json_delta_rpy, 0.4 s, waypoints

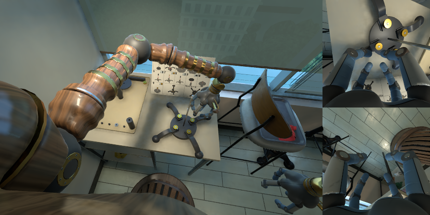R 303 -500 933, 0 0 -100, 0 100 0, 80, tips 0 -50 179, 50 0 179, 0 50 179, -50 0 179. L 592 -57 980, -20 22 -96, -87 40 27, 40, tips 0 30 179, 30 -1 179, 0 -30 179, -30 0 179. Base. Camera 102 17 1702, 52 17 -84, 31 -95 0

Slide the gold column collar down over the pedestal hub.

{"right": {"position": {"x": 0.4, "y": 0.9, "z": 0.4}, "thumb": {"thumb_x": 0.0, "thumb_y": 0.1, "thumb_z": 0.0}, "index": {"index_x": 0.1, "index_y": 0.0, "index_z": 0.1}, "middle": {"middle_x": 0.0, "middle_y": 0.1, "middle_z": 0.1}, "ring": {"ring_x": -0.1, "ring_y": 0.0, "ring_z": 0.1}}, "left": {"position": {"x": 60.1, "y": 126.3, "z": 29.0}, "rotation": {"roll": -2.7, "pitch": -1.9, "yaw": -0.1}, "thumb": {"thumb_x": 0.0, "thumb_y": 0.2, "thumb_z": -0.5}, "index": {"index_x": 0.3, "index_y": -0.5, "index_z": -0.3}, "middle": {"middle_x": -0.1, "middle_y": 0.1, "middle_z": 0.0}, "ring": {"ring_x": 0.1, "ring_y": -0.7, "ring_z": 0.1}}}
